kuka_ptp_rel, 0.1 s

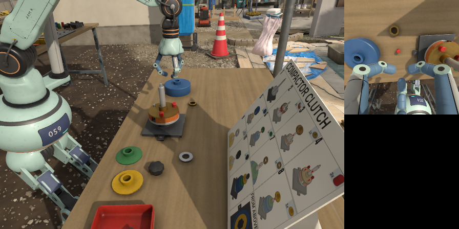R joints -30 29 83 -9 63 141, 462 260 135, -3 -7 -100, -28 -96 7, 27, tips 0 -21 132, 19 11 133, -18 11 133. Torso joints 216. Base. Camera 837 -500 480, -38 76 -52, 91 42 -6

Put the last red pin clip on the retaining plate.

PTP_REL {A1 -0.15, A2 1.34, A3 0.90, A4 -0.71, A5 -2.29, A6 -0.47}
